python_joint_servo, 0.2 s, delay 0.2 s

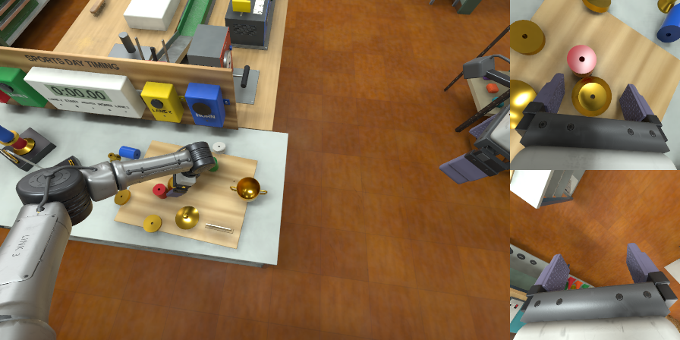R joints 95 67 -76 117 -80 100 3, 440 -329 1294, 6 6 -100, 75 -66 1, 94. L joints 59 34 -95 81 52 -106 -19, 482 312 908, -19 66 -73, 96 27 0, 91. Torso joints 497. Base. Camera 220 6 1624, 42 4 -91, 10 -99 0
right.servo_j([1.655, 1.170, -1.334, 2.050, -1.404, 1.747, 0.055])
right.gripper.move(0.094)
left.servo_j([1.029, 0.587, -1.659, 1.415, 0.903, -1.849, -0.339])
left.gripper.move(0.091)
torso.move(0.497)
base.move(0.000, 0.000, 0.000)

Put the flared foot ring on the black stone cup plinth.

left.servo_j([1.005, 0.566, -1.665, 1.363, 0.884, -1.811, -0.350])
left.gripper.move(0.088)
